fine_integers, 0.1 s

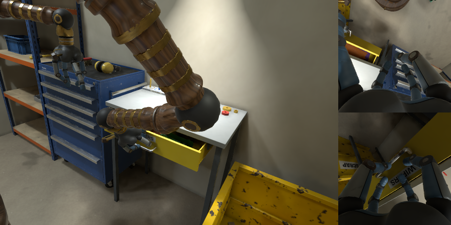R 551 15 787, 70 8 -71, 70 8 71, 35, tips 0 -27 179, 45 0 179, 1 28 178, -45 0 179. L 398 339 1033, 0 0 -100, -99 14 0, 20, tips 0 14 179, 140 0 161, 0 -26 179, -45 0 179. Base. Camera -56 -601 1342, 73 55 -41, 63 -78 8
55097,1545,78736,16676,18711,7705,3500,0,-2679,17934,4469,3,17891,60,2780,17833,-4452,-9,17889,39815,33898,103308,-20609,23699,-26,2025,0,1430,17870,13985,-11,16091,-1,-2555,17929,-4460,8,17892,0,0,0

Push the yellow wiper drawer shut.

58071,1814,78827,16700,18740,7721,3787,0,-2734,17947,4476,10,17886,-219,3148,17979,-4461,-9,17883,39836,33887,103303,-20611,23703,-33,2029,0,1385,17871,13994,-11,16086,-7,-2529,17916,-4501,8,17951,-19,-5,0
